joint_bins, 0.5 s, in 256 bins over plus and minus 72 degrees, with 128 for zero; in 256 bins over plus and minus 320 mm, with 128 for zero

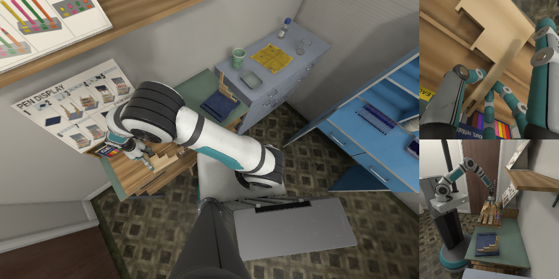R joints -70 47 94 0 39 -33, 250 539 917, 0 0 -100, -23 97 0, 20, tips 0 -22 147, 102 -33 138, 7 11 147, -11 15 145, -102 -33 139. Torso joints 786. Base. Camera -4 185 1705, 36 -4 -93, -11 -99 0

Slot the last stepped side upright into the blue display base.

125 115 138 135 136 125 7 128 128 128 129 128 127 128 128 128 129 128 128 129 128 128 128 128 128 128
